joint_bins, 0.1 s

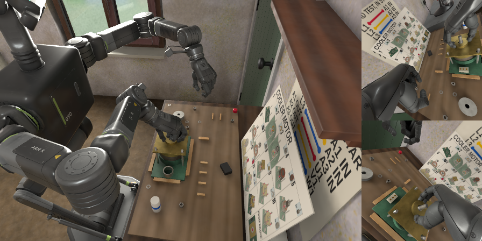R joints 103 22 -100 121 57 -79 93, 410 5 114, 1 -1 -100, 98 21 1, 36, tips 14 20 124, 24 71 125, 6 71 125, -10 43 56, -22 42 51. L joints 94 58 -83 102 96 -61 -6, 497 206 165, 0 0 -100, -65 76 0, 11, tips 17 -28 106, 17 -65 108, 6 -43 74, -10 -40 66, -21 -39 59. Torso joints 290. Base. Camera 546 -530 744, -13 70 -70, 99 15 -3

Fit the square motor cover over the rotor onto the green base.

128 128 128 128 128 128 128 55 128 128 128 128 128 128 128 128 128 128 128 128 128 128 128 128 128 128 128 128 128 128 31 128 128 128 128 128 128 128 128 128 128 128 128 128 128 128 128 128 128 128
